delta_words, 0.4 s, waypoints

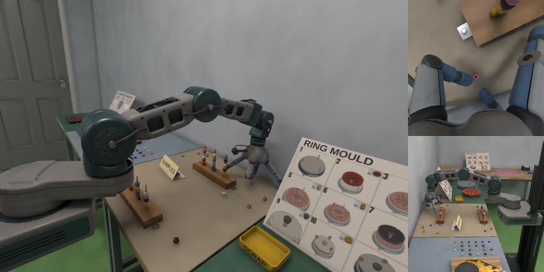R 231 420 737, 0 100 0, 48 0 87, 24, tips 0 -21 127, 124 0 138, 0 22 127, -125 0 138. Base. Camera 442, 2 31 95, 100 -7 0

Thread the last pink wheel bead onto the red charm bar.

R right 2 down 35 away 2 close 1t500500500i499500501m500500500r501500500 B500500500
